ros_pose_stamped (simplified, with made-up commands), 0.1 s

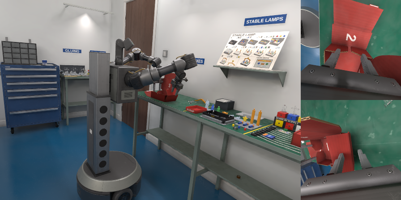R 548 -144 97, 19 43 -88, 10 -90 -42, 42. L 547 112 75, 3 0 -100, 100 0 3, 62. Base. Camera -667 -1408 418, 58 78 -23, 81 -58 7
right_pose: {position: {x: 0.5484, y: -0.1442, z: 0.0973}, orientation: {x: -0.970, y: -0.028, z: -0.102, w: 0.219}}
right_gripper: {position: 0.0418}
left_pose: {position: {x: 0.5470, y: 0.1124, z: 0.0747}, orientation: {x: 0.707, y: 0.707, z: 0.009, w: 0.011}}
left_gripper: {position: 0.0618}
base: {forward: 0.0000, left: 0.0000, turn_left: 0.000}

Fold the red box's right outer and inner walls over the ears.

right_pose: {position: {x: 0.5494, y: -0.1133, z: 0.0937}, orientation: {x: -0.972, y: -0.026, z: -0.100, w: 0.210}}
right_gripper: {position: 0.0537}
left_pose: {position: {x: 0.5471, y: 0.1135, z: 0.0698}, orientation: {x: 0.707, y: 0.707, z: 0.008, w: 0.009}}
